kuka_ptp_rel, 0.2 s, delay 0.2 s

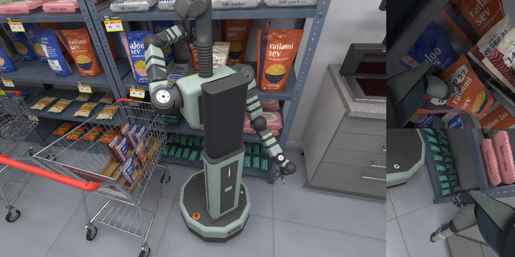R joints -16 12 8 44 16 84 28, -213 -356 490, -19 -13 -97, 94 -30 -15, 81, tips 13 -10 103, 18 89 104, 3 90 105, -11 90 102. L joints 127 -8 65 67 27 -9 -32, 565 -214 1105, 16 -32 -93, -72 61 -33, 6, tips 13 -29 104, 17 -46 105, 3 -48 105, -11 -43 102. Torso joints 682. Base. Camera -704 392 1631, 69 -28 -67, -44 -90 -8

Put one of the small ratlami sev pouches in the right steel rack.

L: PTP_REL {A1 -0.58, A2 -0.88, A3 -0.40, A4 -1.76, A5 -0.26, A6 -0.66, A7 -0.28}
L: GRIP(2.3)
